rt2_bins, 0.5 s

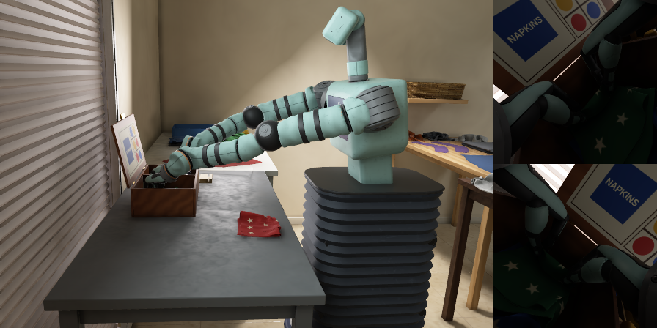R 716 -98 45, 15 21 -97, 98 13 18, 0, tips 16 32 106, 17 44 106, 7 43 108. L 721 -26 45, 13 -23 -96, -95 24 -18, 0, tips 13 -30 106, 17 -42 105, 4 -42 106. Base. Camera 516 1252 478, -8 -97 -24, -100 8 3

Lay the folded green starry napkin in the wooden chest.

0 128 128 128 128 128 128 178 126 96 135 129 154 133 127 148 130 128 128 128 128 128 128 179 126 156 135 129 102 133 127 109 130 128 128 128
